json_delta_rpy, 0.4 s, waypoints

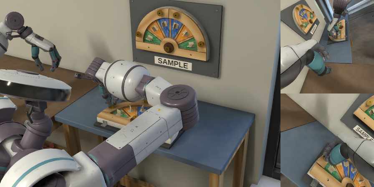R 629 352 917, 2 2 -100, 84 54 3, 0, tips 22 52 152, 34 68 155, 9 76 154. L 470 635 1049, 1 1 -100, -79 61 0, 32, tips 22 -32 154, 34 -84 155, 9 -84 155. Camera -110 -924 1755, 51 72 -48, 80 -60 -5

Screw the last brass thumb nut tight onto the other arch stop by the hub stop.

{"right": {"position": {"x": -0.7, "y": 0.7, "z": -2.3}, "rotation": {"roll": -0.2, "pitch": 0.2, "yaw": -17.9}, "thumb": {"thumb_x": 3.1, "thumb_y": 23.5, "thumb_z": -10.7}, "index": {"index_x": -3.3, "index_y": -13.2, "index_z": -5.4}, "middle": {"middle_x": -0.6, "middle_y": -11.6, "middle_z": -4.9}}, "left": {"position": {"x": -0.2, "y": -0.1, "z": 0.1}, "thumb": {"thumb_x": 0.1, "thumb_y": 0.3, "thumb_z": 0.1}, "index": {"index_x": 0.0, "index_y": 0.7, "index_z": 0.7}}}
